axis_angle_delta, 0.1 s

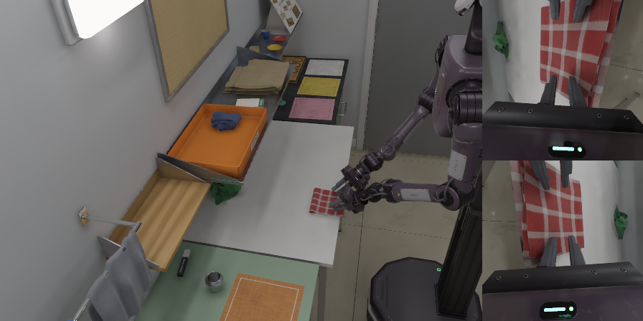R 461 -61 28, 71 40 -58, 63 -1 77, 19. L 459 42 27, 77 -14 -63, -63 0 -77, 19. Base. Camera 370 1442 1324, 27 -76 -59, -96 -27 -8

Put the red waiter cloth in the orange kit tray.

right position: -0.3 0.0 -0.4; rotation: -0.58 0.77 -0.25 0.9; gripper: 2.0
left position: -0.2 0.0 -0.3; rotation: 0.20 0.87 -0.46 0.5; gripper: 2.0
base: 0.0 0.0 0.0
